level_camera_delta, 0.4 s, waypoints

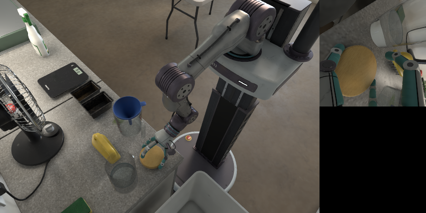R -32 811 378, -64 60 -48, -76 -41 51, 93, tips 0 -65 123, 30 17 123, -53 30 124. Camera 858, 1 79 61, 100 -2 0

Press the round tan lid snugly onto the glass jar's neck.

R500498500500500500432t500532502i468482484m542476496
